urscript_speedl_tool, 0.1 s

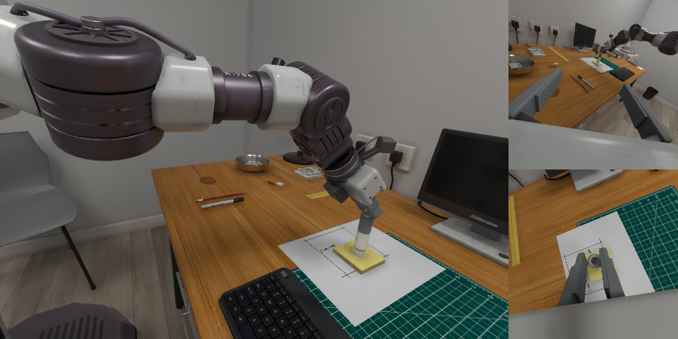R 249 232 417, 63 74 23, 35 0 -94, 22. L -368 142 757, 92 7 -37, -37 -5 -93, 104. Camera 348, 1 34 94, 100 -4 0

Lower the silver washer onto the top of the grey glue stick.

speedl(in_tool([-0.001, 0.006, 0.001, 0.00, 0.00, 0.00]), a=5) # right
rq_move(117) # right
speedl(in_tool([0.000, 0.000, 0.000, 0.00, 0.00, 0.00]), a=5) # left
rq_move(0) # left
